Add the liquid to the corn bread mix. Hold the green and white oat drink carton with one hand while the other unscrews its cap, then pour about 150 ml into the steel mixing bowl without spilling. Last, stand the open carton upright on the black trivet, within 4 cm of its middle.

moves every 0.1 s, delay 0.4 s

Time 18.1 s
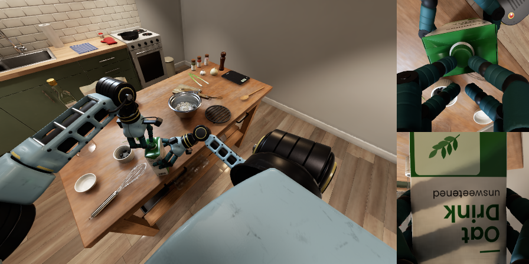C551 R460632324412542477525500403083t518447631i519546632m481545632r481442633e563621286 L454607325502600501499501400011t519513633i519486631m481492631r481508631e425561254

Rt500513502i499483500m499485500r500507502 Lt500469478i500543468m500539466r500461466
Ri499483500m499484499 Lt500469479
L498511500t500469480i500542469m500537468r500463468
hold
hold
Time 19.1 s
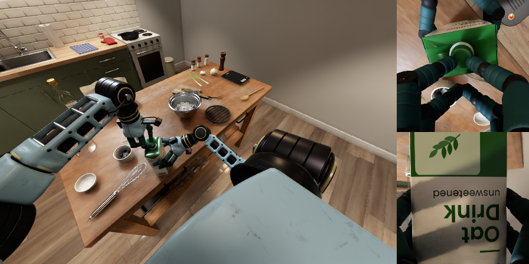C551 R460632325412542477525500403083t519447631i519546632m481545632r481442633e563621286 L453608325502600501500501400009t519511631i519486630m481495630r481505630e424561254

L499511496499476502500
L498512496499475502500
L499512495499474502500
L499512496499474502500
L499512496499473501500
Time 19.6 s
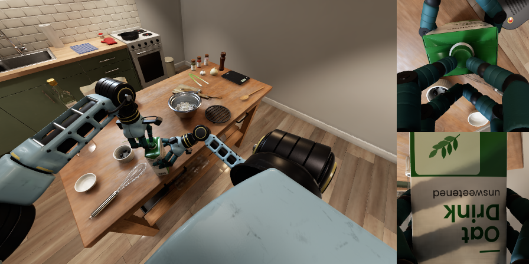C551 R460632325412542477525500403083t519447631i519546632m481545632r481442633e563621286 L454608325502600501512500401009t517511631i519486630m481495630r481505630e424562254

L499512496499473501500
L500511496499473501500
L500511496498473502500
L500512497498473502500
L500512497498477501500
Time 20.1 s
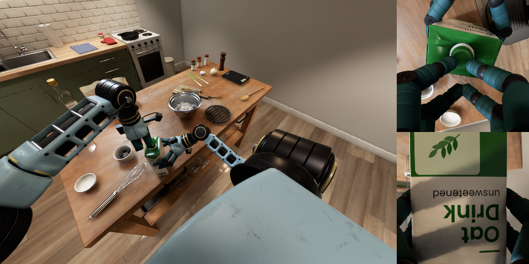C551 R460632325413542476526500404083t519447631i519546632m481545632r481442633e563621287 L454608323502600502548500413009t514511631i519486630m481495630r481505630e422563253

hold
hold
hold
hold
L498507500i500541470
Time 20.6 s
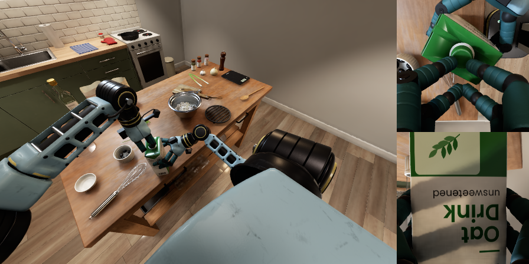C551 R460632325413542476526500403083t519447631i519546632m481545632r481442633e563621287 L455608322501600502574500432009t516511631i519486630m481495630r481505630e422563253

L498502500t502476487i500534480m500528479r500472479
L498497500t502491495i500515494m500507494r500493494
L499493500499500501500t502504500i500499500m500490501r500510501
R500499498 L499491500500506501500t501510500i500494500m500485501r500515501
L499490499500513501500t501508501i500495501m500489502r500511502
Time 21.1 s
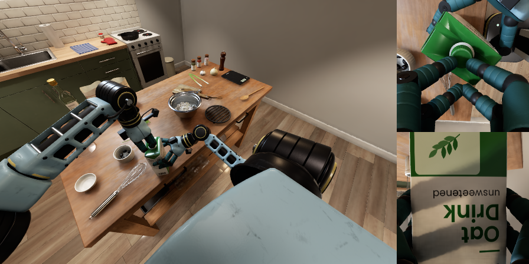C551 R460632325412542477526500403083t519447631i519546632m481545632r481442633e563621287 L455607322501600501575500433009t516511631i519486630m481495630r481505630e422563253

L498494499500524500500t501509501i500492501m500489501r500511501
L496497500500532500500t501505500i500494500m500493500r500507500
L495499502500538500500t500504500i500495500m500494500r500506500
L495499503500540500500t500504500i500495500m500495500r500505500
L496500504500540500500t500503500m500496500r500504500
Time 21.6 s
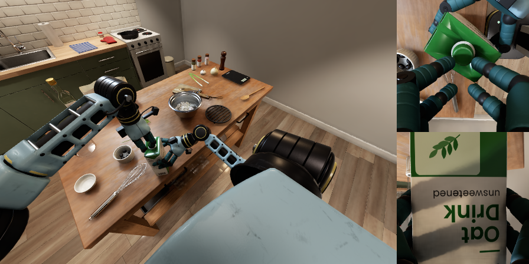C550 R455628323413543477526500403083t519447631i519546632m481545632r481442633e559617284 L450601320500600500566500425023t518520631i519481631m481482631r481518631e418557251

L497500504500539500500t500504500i500495500m500495500r500505500
L498500503501534500500
L499499502501527500500
L499499501501516500500i500499500
hold
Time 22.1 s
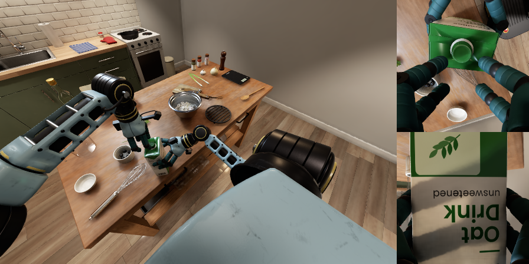C550 R455628323413543477526500403083t519447631i519546632m481545632r481442633e559617284 L448601322501600500520500402035t519526631i519475631m481475631r481525631e419555252

L500500498500502500500
hold
hold
hold
L503505499
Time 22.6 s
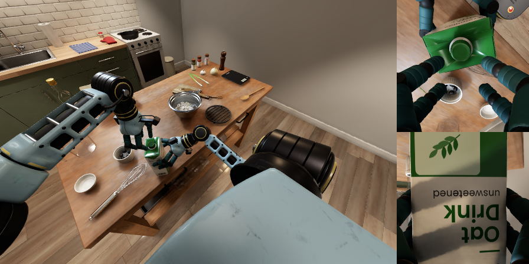C550 R455628323412542477526500403083t519447631i519546632m481545632r481442633e559617284 L447601324501600500490500400040t519528631i519472631m481472631r481528631e420555252

L505510499500500501500
L504513499
L502513498
L500509498
hold
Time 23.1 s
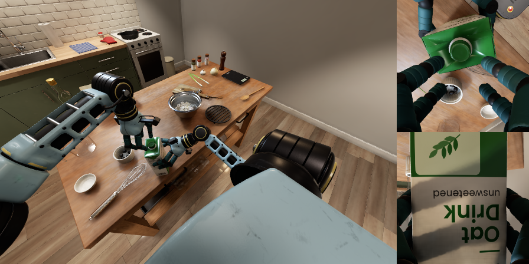C550 R455628323413543477526500403083t519447631i519546632m481545632r481442633e559617284 L448602324501600500490500400040t519528631i519472631m481472631r481528631e420555253

hold
Lt500493500i500506500m500506500r500494500
Lt500487500i500512500m500512500r500488500
Lt500487500i500512500m500512500r500488500
Lt500497499i500504499m500504499r500496499
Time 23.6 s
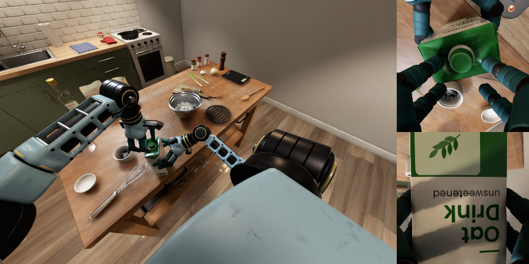C550 R455628323413543477526500403083t519447631i519546632m481545632r481442633e559617284 L448606324500600500490500400040t519528631i519472631m481472631r481528631e421557253

Lt500495497i500510496m500508497r500492497
Lt500490495i500519492m500514493r500486493
Lt500486494i500523490m500518492r500482492
Lt500487495i500522491
Lt500485495i500524491m500509497r500491497
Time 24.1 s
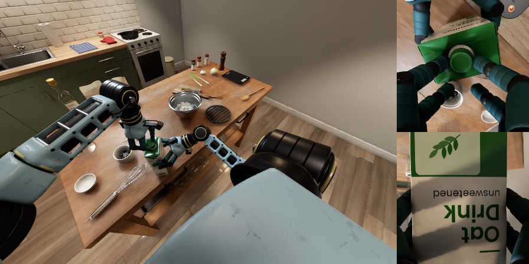C550 R455628323413542477526500403083t519447631i519546632m481545632r481442633e559617284 L448606324500600500490500400024t519519632i519478632m481482631r481518631e421557253

Lt500486495
hold
hold
L501499496500490500500
L501499494500479500500
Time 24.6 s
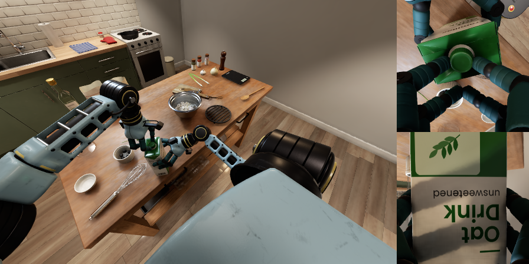C550 R455628323412542477526500403083t519447631i519546632m481545632r481442633e559617284 L449606324500600500490500400021t518517630i519480631m481494626r481506626e421557253

L502499492500463500500e497507497
L503498490501451500500
L504498490501444500500
L505499490500441500500
L507499491500440500500
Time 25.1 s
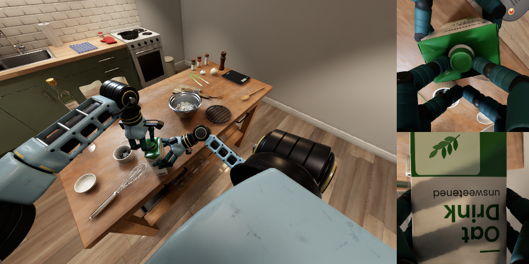C550 R455628323412542477526500403083t519447631i519546632m481545632r481442633e559617284 L449606323500600500504500400021t518517630i519480631m481494627r481506627e420557252

L508499493500440500500
L509498494500440500500
L510498496500440500500e506508502
L510499497500440500500
L510499499501439500500
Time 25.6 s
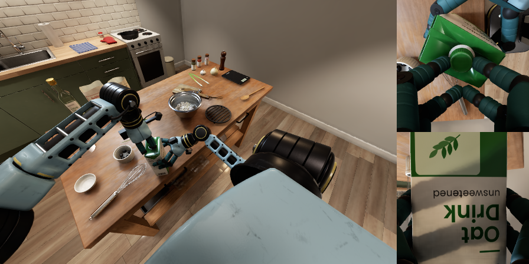C550 R455628323412542477526500403083t519447631i519546632m481545632r481442633e559617284 L451606320499600500582500442021t518517630i519480631m481494627r481506627e419560251

L509499500501439500500i500524489m500508496r500492496e505496504
L509499502501440500500e506493505
L507499504500440500500e508495505
L506498505500440500500
L505498506500440500500
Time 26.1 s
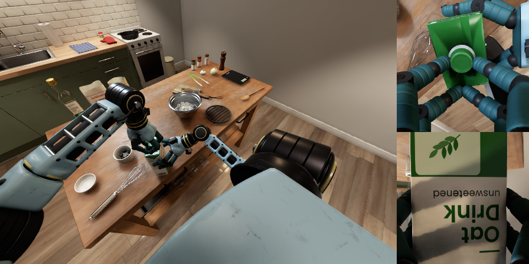C550 R455628323413542477526499403083t519447631i519546632m481545632r481442633e559617284 L455606319500600500596500526021t518517630i519480631m481494627r481506627e421562252

L504499507500440500500e510494506
L502499508501440500500
L501499508501440500500
L499499508501440500500
L497499508500440500500
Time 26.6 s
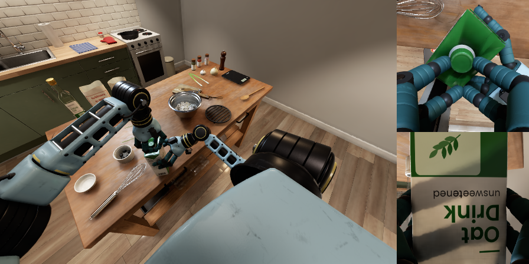C550 R455628323413543477526500403083t519447631i519546632m481545632r481442633e559617285 L458605322500600499549501587021t518517630i519480631m481494627r481506627e424561254

L496499507500440500500
L494499506500440500500
L493499504500440500500
L492499503500440500500
L491498502500440500500
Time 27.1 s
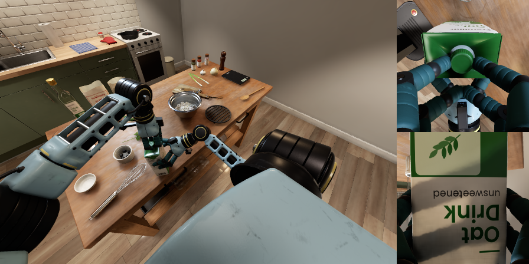C550 R455628323413543477526500403083t519447631i519546632m481545632r481442633e559617285 L457605326500600500464500593021t518517630i519480631m481494627r481506627e428559256

L491498501500440500500
L490499499500440501500
L490499497500440501500e495499497
L491499495500440500500e493500497
L491499494500442500500
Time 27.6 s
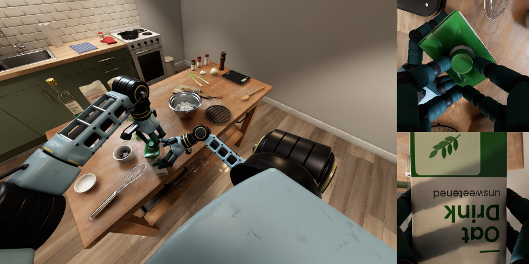C550 R455628323413543477526500403083t519447631i519546632m481545632r481442633e559617284 L454605328501600500405501531021t518517630i519480631m481494627r481506627e429559256

L493499493500450500500
L495499494500461500500
L498499495500476500500
hold
hold
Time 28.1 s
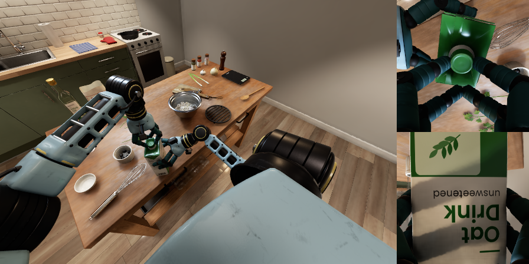C550 R455628323413543477526500403083t519447631i519546632m481545632r481442633e559617284 L450605327500600500419500442021t518517630i519480631m481494627r481506627e426560255

Lt500491498i499518493m500502499r500498499
Lt500495499i499512496m500496501r500504501
Li499512496
L500498498i499512496
L500496498t500493498i499512496
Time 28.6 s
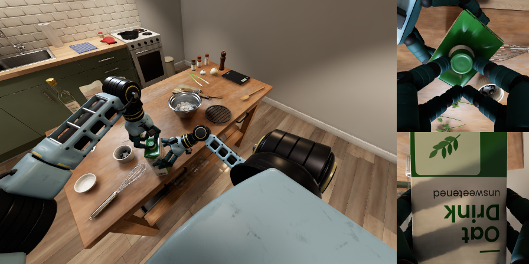C550 R455628323413543477526500403083t519447631i519546632m481545632r481442633e559617284 L450605327500600500433500426021t518517631i519480631m481494627r481506627e425560255

L500494498
L500493498
hold
hold
hold
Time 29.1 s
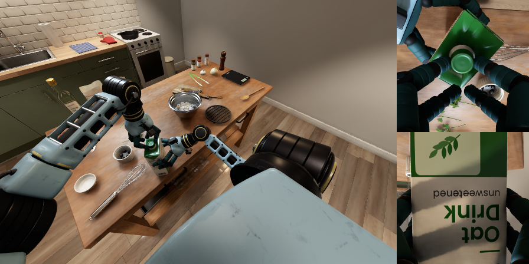C550 R455628323413543477526500403083t519447631i519546632m481545632r481442633e559617284 L450604327500600500433500426022t518518631i519480631m481490628r481510628e425560255

hold
Le497488499
Le495473500
Re499500501 Le495461499
Lt500492497i499514495m500502499r500498499e500457500
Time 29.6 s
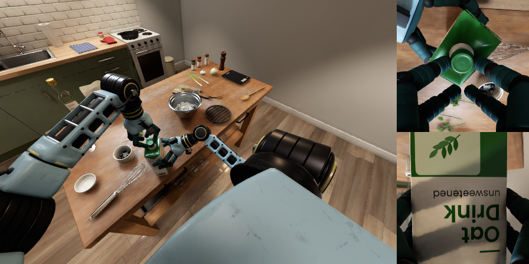C550 R455628323413543477526500403083t519447631i519546632m481545632r481442633e559617284 L450603327500600500433500426022t518518631i519480631m481490628r481510628e425559255

Lt500490497i499516494m500505499r500495499e505456499
Lt500489496i499519492m500507497r500493497e510458499
Lt500487496i499521492m500507497r500493497e516459499
Lt500486495i499523490m500508496r500492496e522461500
L500497498t500485494i499523490m500509496r500491496e525466500
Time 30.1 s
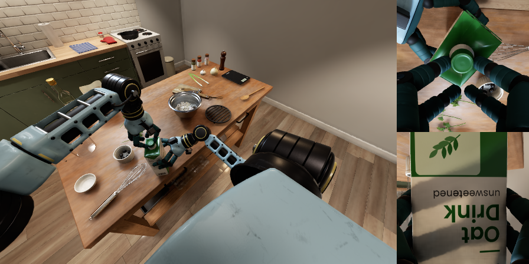C550 R455628323413542477526500403083t519447631i519546632m481545632r481442633e559617284 L450603327500600500432500426022t518518631i519480631m481491627r481509627e424545254

L499490498500499500500i499523490r500492496
R500498499 L499482496t500487496i499520492m500505498r500495498
R500492499 L500473485t500493498i499514495m500498501r500501501
R500485498 L501469472t500494498i499511496m500496501r500504501
R500481498 L501470461i499511496m500497501r500503501
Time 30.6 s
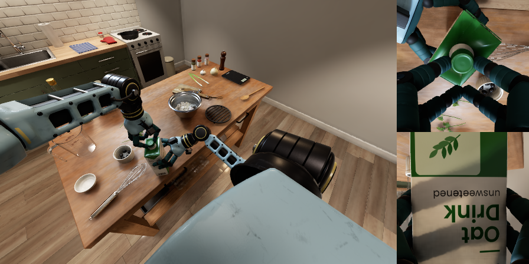C550 R455628323412542477526500403083t519447631i519546632m481545632r481442633e559617284 L450602327500600500433500426021t518518631i519481631m481494627r481506627e432529254

R501481497 L502475456t500491497i499513495m500501499r500500499
R501487498 L502481460t500490496i499516494m500504498r500496498
L502487470t500488496i499518493m500506497r500494497
R500497499 L501493482t500487496i499520492m500507497r500493497
Lt500486495i499522491m500508497r500492497
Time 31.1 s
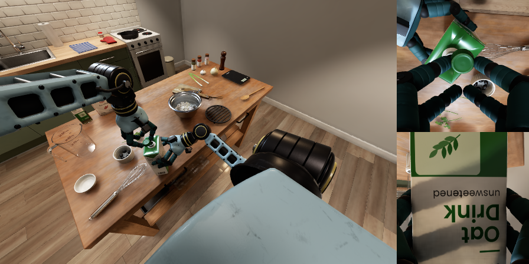C550 R455624323413543477525500403083t519447631i519546632m481545632r481442633e559616285 L450592318499600500433500426022t518519631i519481631m481491628r481509628e427516245

Lt500490497i499516494m500501500r500499500
Lt500494498i499511496m500496501r500503501
Li499511496m500497501r500503501
Li499511496
Li499511496
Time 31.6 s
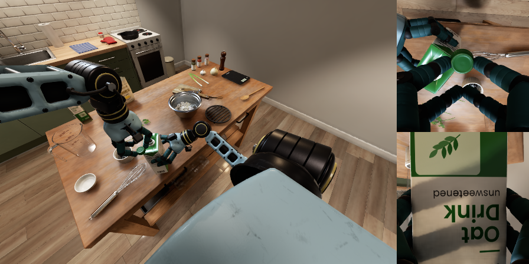C550 R455622324413543477526500403083t519447631i519546632m481545632r481442633e559616287 L450588310500600500433500426021t518518631i519481631m481494627r481506627e424512240

R500497499 Li499511496
R500491499 Li499511496
R501484500 Lt500493498i499511496
R502480506498502501500 Li499511496
R503479513496504501500 Li499511496
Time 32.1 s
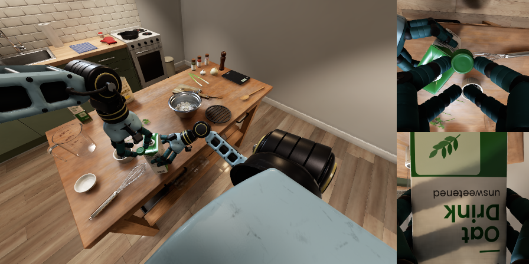C550 R455622323413543477526500403083t519447631i519546632m481545632r481442633e559616286 L450588309500600500433500426022t518519631i519480631m481491628r481509628e424512240

R504482523493507501500 L501502500502503500500i499511496
R505484530492509501500e490501510 L501505504503507500500i499511497
R506488536490511502500 L502510508505512501500i499511497
R506490540489512502500 L503514513507517502500i498511497
R507493542488513502500 L504521516510523502500i498511496
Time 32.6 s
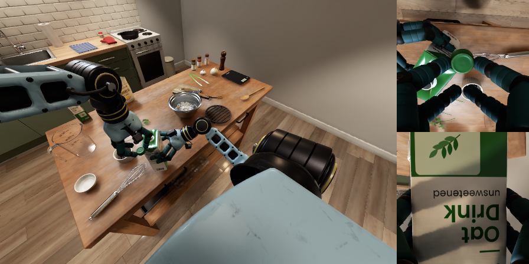C550 R456615328411541478522496402083t519447631i519546632m481545632r481442633e558616290 L450588309500600500432500426022t518519631i519480630m481491628r481509628e424512240

R507493543488514502500 L504528520512527503500i498511496
R507494543488514502500 L504540522513530504500t500491497i498514495m500502499r500498499
R507493542488514502500 L504551522513530505500t500490497i498516495m500504499r500496499
R507493542488513502500 L504560520513529506500t500488496i498518493m500506497r500494497
R507493543488513501500 L505564518512527506500t500487495i498520492m500507497r500493497e500538519
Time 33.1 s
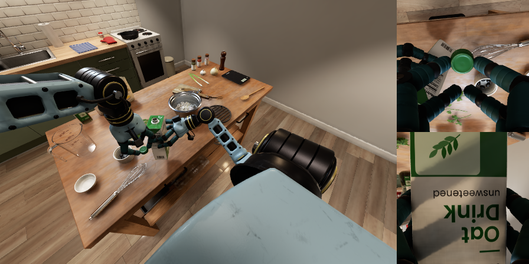C550 R458612345408536488505480402083t519447631i519546632m481545632r481442633e554616294 L451596316499599511416505447022t518519631i519480631m481491628r481509628e424516243

R507494542488513501500 L505566515511523506500t500485495i498522491m500508496r500492496e496547517
R507493542488514501500 L504567512509520505500t500485494i498523490m500509496r500491496e492558515
R507493542488514502500 L503568508507514504500i498523490r500492496e491564510
R506492542488514502500 L501567504505509502500i498523490m500508496e492568506
R507493542488513502500 L501560501t500486495i498523490e495566501
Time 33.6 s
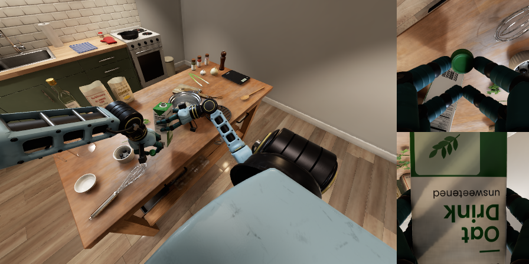C550 R461610362406533498489464407083t519447631i519546632m481545632r481442633e550615301 L453617325499596526402504482021t518518631i519481630m481494627r481506626e423530250

R507493541488513502500 L500551499i498524490e498556497
R506494538488513503500 L500537498i498524490e501543497
R505496534487512503500 L500525497t500489496i499518493m500506497r500494497e502529497
R504499528486510504500 L500513497t500496499i500506498m500502499r500498499e502517499
R503501522485508505500 Lt500501500i500499500m500499500r500501500e501508499
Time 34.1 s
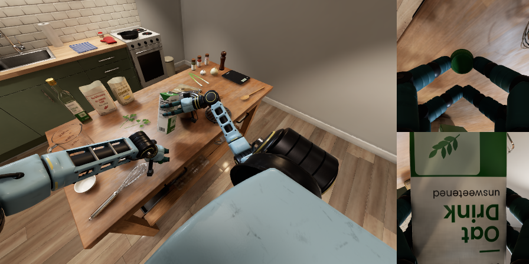C550 R463608381406532510474448419083t519447631i519546632m481545632r481442633e546612309 L454645329501594533400501500021t518518631i519481630m481494627r481506626e421556252

R501506512483506507500 Lt500503500i500497500m500497500r500503500
R499510503481504509500 Lt500501500i500500499m500499500r500501500
R497510496480502511500 Lt500503500i500498500m500498500r500502500
R496508493479500512500 L499499497t500507500i500494500m500491501r500509501
R497504493479500512500 L499492495t500512500i500490500m500484503r500516503
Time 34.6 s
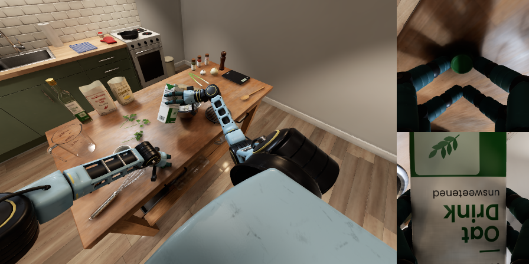C550 R465608395406529518466431436083t519447631i519546632m481545632r481442633e541609314 L454653328500594534400500499024t518518631i519479631m481493627r481507627e421563251

R498501493479500512500 L499482492m500486503r500514503
R499498495479500512500 L500467487t500507501i500495501m500486503r500514503
R499497495479500512500 L501456480t500502501i500499501m500490502r500510502
R500496497479500512500 L500449471
R500495497480500512500 L500447463t500499500i500501500
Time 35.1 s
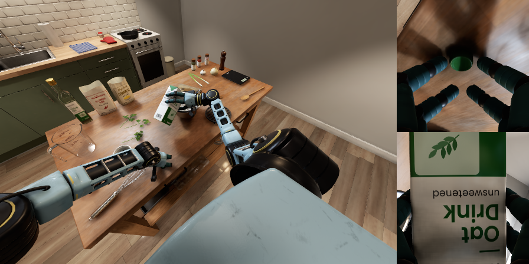C550 R464612395402518512479409463083t519446631i519546632m481545632r481442633e538609313 L454651328500594534400500499043t518529630i519470630m481480629r481520629e419562251

R500495498482500511500t500514501r500514503 L500449461m500498500
R500495499483500510500 L500454463r500501500e481466479
R501495499487500508500 L501464471e487472483
R501495499490500506500 L501475478
L501485487
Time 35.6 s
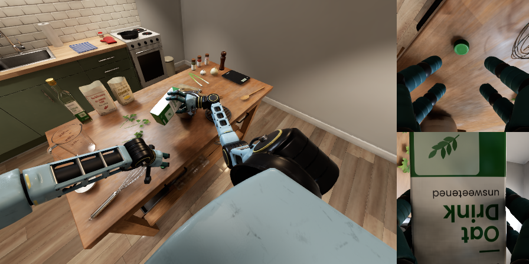C550 R464611394401505509494401489083t519446631i519546632m481545632r481442633e535609313 L454633318500594535400500499046t518531631i519469631m481471631r481529631e409547244

hold
hold
hold
hold
hold
